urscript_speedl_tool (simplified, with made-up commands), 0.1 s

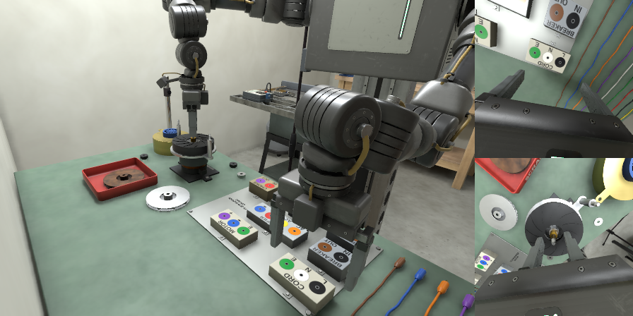R -122 256 789, 0 100 0, -10 0 99, 40. L 118 294 318, 0 100 0, 74 0 -67, 110. Base. Camera 1253, 1 40 92, 100 -3 0

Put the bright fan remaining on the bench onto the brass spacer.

right: speedl(in_tool([0.032, -0.076, -0.090, 0.00, 0.00, 0.00]), a=5)
right: rq_move(162)
left: speedl(in_tool([0.000, 0.000, 0.000, 0.00, 0.00, 0.00]), a=5)
left: rq_move(0)
set_base([0.000, 0.000, 0.00])
